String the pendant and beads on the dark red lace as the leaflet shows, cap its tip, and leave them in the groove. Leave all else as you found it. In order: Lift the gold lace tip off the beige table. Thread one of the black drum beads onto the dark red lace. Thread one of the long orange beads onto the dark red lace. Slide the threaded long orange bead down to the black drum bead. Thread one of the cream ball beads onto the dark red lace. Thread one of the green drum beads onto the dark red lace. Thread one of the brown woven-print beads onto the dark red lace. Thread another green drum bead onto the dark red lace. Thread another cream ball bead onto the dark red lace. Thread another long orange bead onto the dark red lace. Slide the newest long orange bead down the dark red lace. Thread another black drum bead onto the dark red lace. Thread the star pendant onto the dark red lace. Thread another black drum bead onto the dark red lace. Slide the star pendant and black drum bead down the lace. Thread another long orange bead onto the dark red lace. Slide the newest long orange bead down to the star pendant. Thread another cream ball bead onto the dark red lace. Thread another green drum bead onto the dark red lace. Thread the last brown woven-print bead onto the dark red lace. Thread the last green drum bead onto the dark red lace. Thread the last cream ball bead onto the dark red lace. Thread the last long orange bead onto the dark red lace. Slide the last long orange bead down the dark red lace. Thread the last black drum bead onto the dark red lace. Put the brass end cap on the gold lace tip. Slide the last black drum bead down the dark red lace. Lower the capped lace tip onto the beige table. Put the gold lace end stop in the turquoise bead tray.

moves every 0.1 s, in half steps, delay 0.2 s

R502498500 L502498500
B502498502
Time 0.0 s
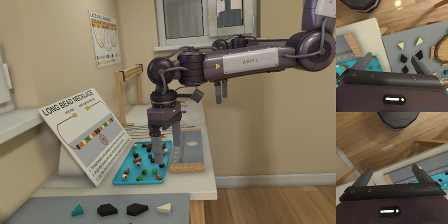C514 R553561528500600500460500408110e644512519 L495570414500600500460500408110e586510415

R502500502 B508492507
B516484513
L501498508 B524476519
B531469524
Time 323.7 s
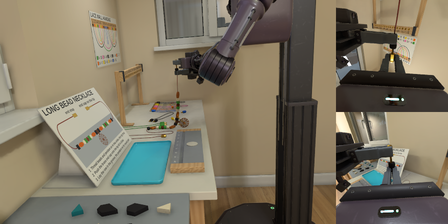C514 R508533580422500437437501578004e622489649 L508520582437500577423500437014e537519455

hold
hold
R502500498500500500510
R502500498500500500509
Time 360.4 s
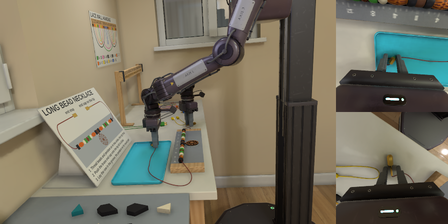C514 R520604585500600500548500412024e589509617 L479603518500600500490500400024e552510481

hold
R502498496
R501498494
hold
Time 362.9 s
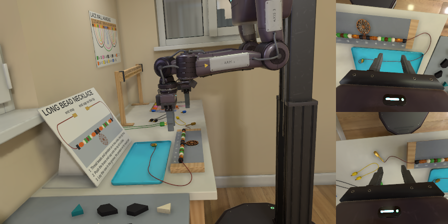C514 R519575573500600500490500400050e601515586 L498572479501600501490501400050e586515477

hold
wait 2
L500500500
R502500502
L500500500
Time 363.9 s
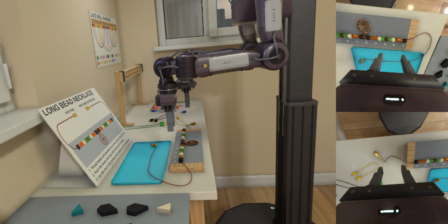C514 R519575572500600500491500400050e602515585 L498573479501600500490500401050e586515477

hold
hold
hold
hold
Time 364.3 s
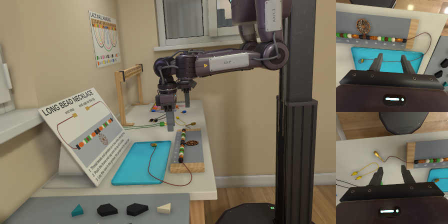C514 R519575572500600500491500400050e602514585 L498572479501600500490500401050e586515477

done
